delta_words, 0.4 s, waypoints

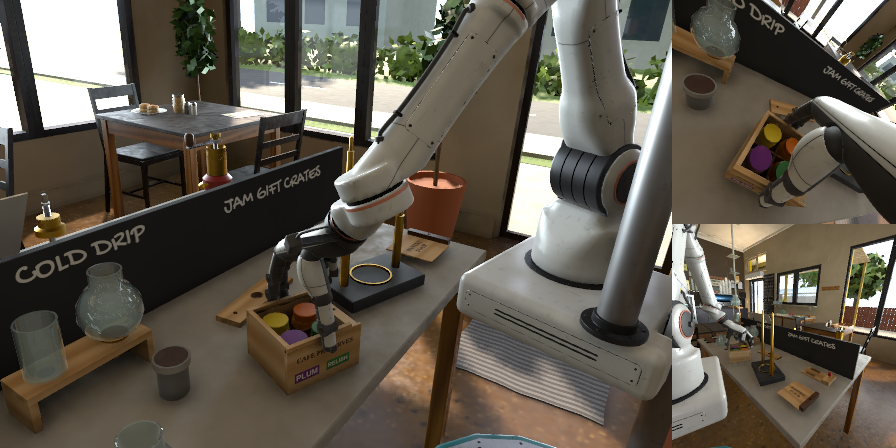R -39 459 705, 0 100 0, -59 0 81, 133, tips 21 -10 176, 34 145 178, 9 144 178, -14 61 79, -31 60 72. Base. Camera 1322, 1 38 92, 100 -4 0

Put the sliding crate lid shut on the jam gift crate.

R right 0 tipaway 0 open 3t501494499i500505499m500505500r500496507l501497507
